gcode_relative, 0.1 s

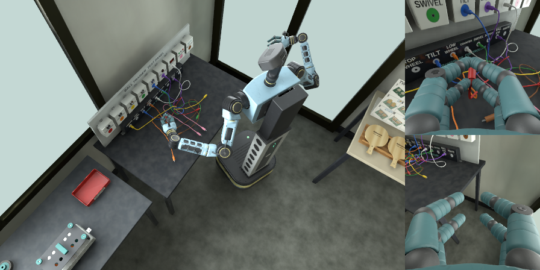R 404 -357 254, 58 70 -42, 77 -64 0, 22, tips 19 -19 131, 19 19 131, -19 19 131, -19 -19 131. L 333 540 158, 92 -27 -28, -28 -96 0, 0, tips 19 3 131, 19 -7 132, -19 -10 132, -19 6 131. Base. Camera -544 887 1731, 37 -27 -89, -55 -84 3

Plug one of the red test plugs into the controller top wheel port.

T2 G91 G1 X6.9 Y14.8 Z-4.4 A0.0 B-0.1 C4.1 S0.3
